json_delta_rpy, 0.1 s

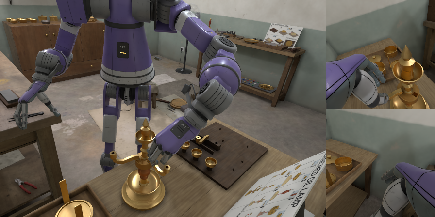R 358 -242 926, 26 33 -91, 79 -62 0, 96, tips 15 -12 123, 21 106 124, 4 106 125, -13 107 122. L 545 192 959, -21 -23 -95, -73 69 0, 24, tips 15 -27 124, 24 -66 125, 6 -66 125, -10 -40 66. Base. Camera 1003 184 1365, -87 1 -49, -2 100 7

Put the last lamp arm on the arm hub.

{"left": {"position": {"x": -5.5, "y": 5.9, "z": 5.1}, "rotation": {"roll": 1.4, "pitch": -0.6, "yaw": 3.1}, "grip": 0.24, "thumb": {"thumb_x": -0.1, "thumb_y": -1.1, "thumb_z": 0.0}}}
